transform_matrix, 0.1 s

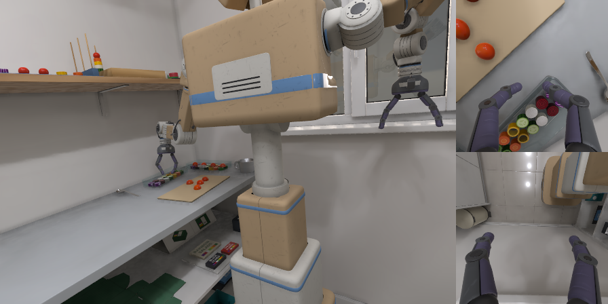R 248 -382 262, 0 0 -100, 0 100 0, 126, tips 0 -74 146, 0 74 147. L 95 651 81, -17 -7 -98, -85 51 11, 34, tips 0 26 146, 0 -25 147. Base. Camera -714 -370 381, 79 59 -18, 58 -81 -12
right matrix: -1.000 0.001 -0.002 0.248 0.001 1.000 -0.001 -0.382 0.002 -0.001 -1.000 0.262; gripper: 0.126; thumb: 0.000 -0.074 0.146; index: 0.000 0.074 0.147
left matrix: -0.493 -0.854 -0.166 0.095 -0.858 0.509 -0.066 0.651 0.141 0.110 -0.984 0.081; gripper: 0.034; thumb: 0.000 0.026 0.146; index: 0.000 -0.025 0.147
base: 0.000 0.000 0.000

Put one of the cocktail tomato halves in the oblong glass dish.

right matrix: -1.000 0.001 -0.002 0.248 0.001 1.000 0.001 -0.382 0.002 0.001 -1.000 0.262
left matrix: -0.534 -0.838 -0.110 0.117 -0.840 0.541 -0.047 0.590 0.099 0.067 -0.993 0.078; thumb: 0.000 0.025 0.146
